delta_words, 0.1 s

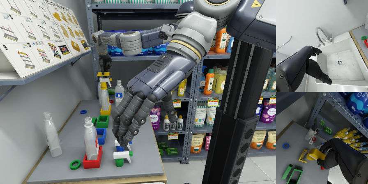R -234 239 989, -1 98 -21, 7 21 98, 21, tips 15 27 124, 23 63 125, 6 62 125, -11 43 56, -22 42 51. L 18 164 250, 0 100 0, 91 0 41, 96, tips 15 12 123, 21 -106 124, 4 -106 125, -13 -107 122, -28 -104 102. Base. Camera 563, 0 36 93, 100 1 0

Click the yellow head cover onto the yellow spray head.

R left 4 down 6 away 2 cw 2 close 15t500512497i500496499m500493497r501499500l500500500 L right 0 B500500500
